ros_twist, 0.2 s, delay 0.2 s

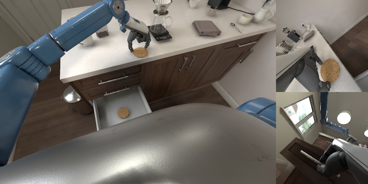R 329 -50 41, 78 46 -43, 37 22 90, 0, tips 23 49 176, 25 68 177, 9 64 89, -14 61 80, -31 59 72. L 724 -247 458, 7 0 -100, -3 100 0, 51, tips 22 -17 176, 21 -116 178, 9 -62 105, -14 -57 94, -30 -55 85. Camera 121 -25 922, 51 -18 -84, -34 -94 0

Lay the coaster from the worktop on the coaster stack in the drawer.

right_twist: {linear: {x: 0.000, y: 0.000, z: 0.000}, angular: {x: 0.00, y: 0.00, z: 0.00}}
right_gripper: {position: 0.000}
right_thumb: {thumb_x: 0.000, thumb_y: 0.000, thumb_z: 0.000}
right_index: {index_x: 0.000, index_y: 0.000, index_z: 0.000}
right_middle: {middle_x: 0.000, middle_y: 0.000, middle_z: 0.000}
right_ring: {ring_x: 0.000, ring_y: 0.000, ring_z: 0.000}
right_little: {little_x: 0.000, little_y: 0.000, little_z: 0.000}
left_twist: {linear: {x: -0.008, y: -0.003, z: 0.000}, angular: {x: 0.01, y: 0.02, z: -0.03}}
left_gripper: {position: 0.051}
left_thumb: {thumb_x: -0.006, thumb_y: 0.001, thumb_z: 0.006}
left_index: {index_x: 0.000, index_y: 0.000, index_z: 0.000}
left_middle: {middle_x: 0.000, middle_y: 0.000, middle_z: 0.000}
left_ring: {ring_x: 0.000, ring_y: 0.000, ring_z: 0.000}
left_little: {little_x: 0.000, little_y: 0.000, little_z: 0.000}
